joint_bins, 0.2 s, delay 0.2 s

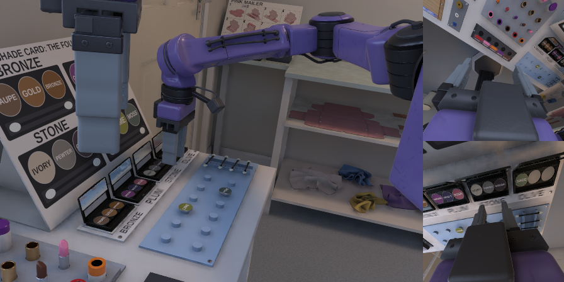R joints 65 91 104 107 -64 -96 71, 420 -472 47, 0 -1 -100, -42 -91 1, 36. L joints 146 -5 38 73 11 -93 67, 513 0 294, 0 0 -100, 0 -100 0, 94. Torso joints 624. Base. Camera 480 336 409, -16 -92 -37, -99 13 10

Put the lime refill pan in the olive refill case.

131 117 123 145 122 125 163 98 128 128 128 128 128 128 128 255 128 128 128 128
